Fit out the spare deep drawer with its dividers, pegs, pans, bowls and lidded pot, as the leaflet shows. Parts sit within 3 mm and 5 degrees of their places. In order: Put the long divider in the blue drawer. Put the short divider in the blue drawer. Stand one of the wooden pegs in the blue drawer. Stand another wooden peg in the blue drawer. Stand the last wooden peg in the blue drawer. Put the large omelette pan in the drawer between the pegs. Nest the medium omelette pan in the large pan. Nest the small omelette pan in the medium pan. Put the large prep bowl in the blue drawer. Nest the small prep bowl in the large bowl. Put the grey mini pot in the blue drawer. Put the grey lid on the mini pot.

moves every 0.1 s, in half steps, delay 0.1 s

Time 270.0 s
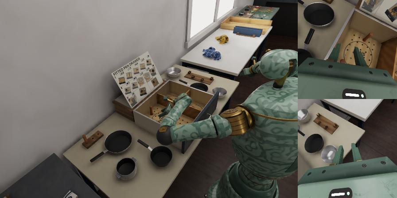C539 R671707566486568572598500519025e745672497 L498716477434570528540500592042e507676394

L407498538506502511500
L427496531504502509500
L451498521503502507500e499494508
L474498509
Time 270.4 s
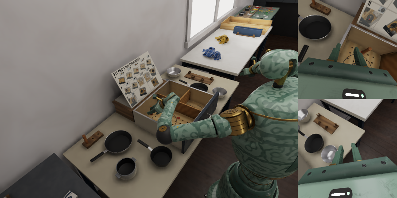C539 R671707566486568572598500519025e745672497 L482715484431565531541500591042e507675395

hold
hold
hold
hold
B500504500
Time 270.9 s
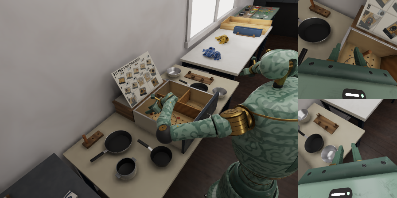C539 R671707566486568572598500519025e745672497 L481715484430564531541500591042e507675395

B499511500
B498519500
B498526500
B497533500
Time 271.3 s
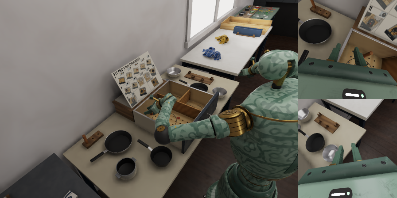C539 R667707563486568572598500519025e739672494 L477715481430564531541500591042e501675391

B497539500
B496545500
B496550500
B495554500
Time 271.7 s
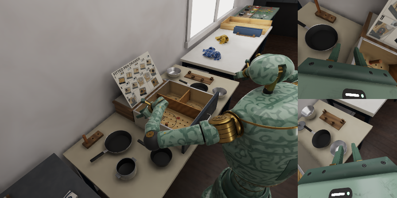C539 R652707554486568572598500519025e723672484 L461715472430564531541500591042e484675382

B495557500
B495559500
B495561500
B495561500
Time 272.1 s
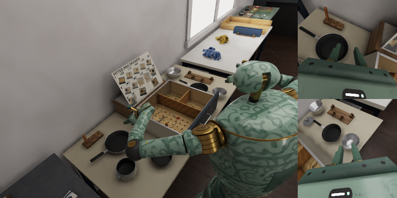C539 R630707541486568572598500519025e701672471 L440715459430564532541500591042e463675369

B495560500
B495558500
L502498500 B495555500
B496551499
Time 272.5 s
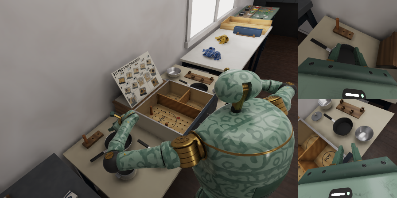C539 R610707530486568572598500519025e685672461 L420715448430564532541500591042e446675359

B496547500
B497541500
B497535500
B498528500
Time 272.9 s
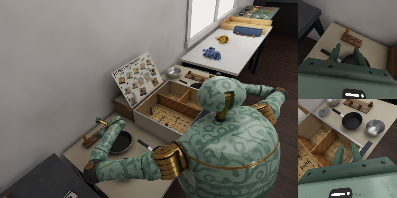C539 R591706518486568572598500519025e664672449 L401715436430564532541499591042e425675347

B498521500
B499514500
hold
hold
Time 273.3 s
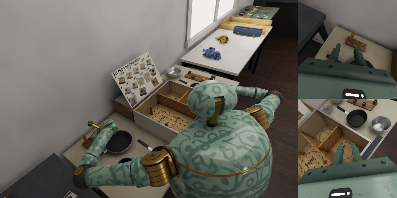C539 R584706514486568572598500519025e658672446 L394715432430564532541499591042e420675344

hold
hold
hold
hold
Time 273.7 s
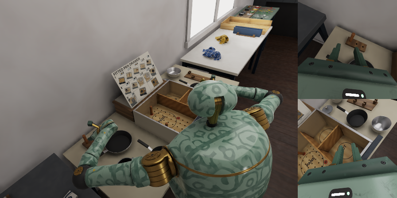C539 R585707514486568572598500519025e659672446 L395715432430564532541500591042e420675344

hold
L486508512
L467520526
L447534543
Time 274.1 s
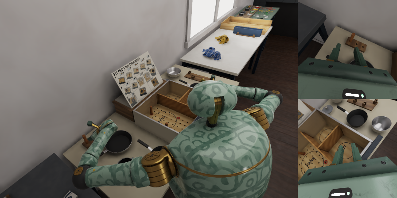C539 R585707514486568572598500519025e659672446 L392716434430564531541500591042e421676346

L437542555
L432546558
L432544557
L447534545
